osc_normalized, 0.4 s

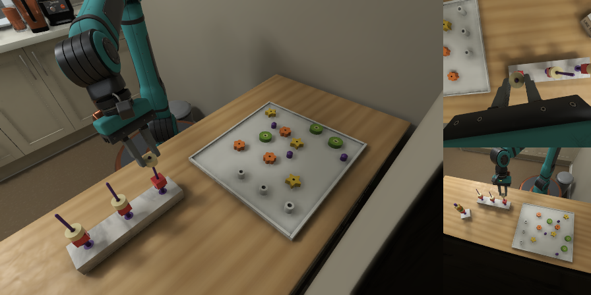R 570 -224 166, 34 6 -94, 20 -98 0, 30. Camera 975 -306 540, -58 42 -70, 63 77 -6

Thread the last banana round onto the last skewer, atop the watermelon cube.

[0.001, -0.002, -0.255, 0.000, 0.000, 0.000, 0.51]
